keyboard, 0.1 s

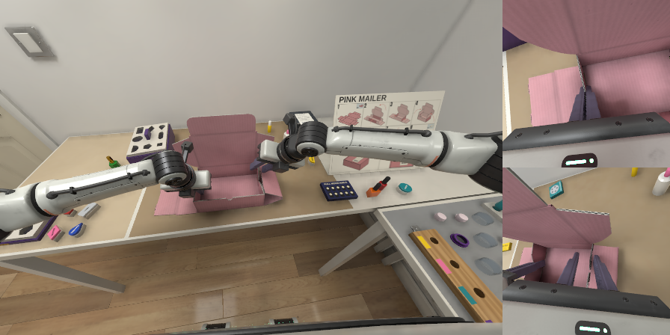R 26 430 404, -40 81 43, 91 40 11, 36. L -188 504 356, -4 91 41, 100 1 8, 3. Base. Head -3 47. Camera 1322, 0 73 69, 100 0 0

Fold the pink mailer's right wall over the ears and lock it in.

R> d11 r9 s1 k3 q1 j3 z36 L> x3
